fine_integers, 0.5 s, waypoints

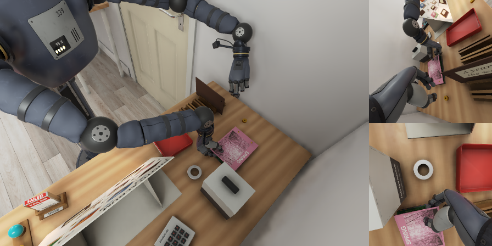R 645 42 36, 73 24 -64, -61 -20 -77, 17, tips 15 30 124, 24 63 125, 6 60 124, -10 40 66, -22 39 59. L 633 276 162, 33 1 -94, -4 100 0, 14, tips 15 -32 124, 23 -62 125, 6 -61 125, -10 -40 66, -21 -39 59. Base. Camera 640 -339 743, -20 53 -82, 92 40 3
64527,4180,3575,-19049,13806,-6461,1706,1537,2986,12400,2365,6340,12542,588,6044,12429,-998,4020,6571,-2169,3871,5906,63307,27555,16186,-611,28060,111,1425,1479,-3223,12430,2349,-6158,12544,578,-6137,12494,-966,-4029,6594,-2148,-3897,5920,0,0,0

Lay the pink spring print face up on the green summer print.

61923,780,5992,-19140,13567,-6706,1905,1534,3026,12430,2425,6351,12540,615,6358,12564,-999,4019,6583,-2145,3875,5912,55679,27465,17778,3842,29287,-105,1439,1478,-3208,12433,2348,-6163,12543,574,-6212,12500,-971,-4027,6604,-2065,-3888,5940,1,0,0
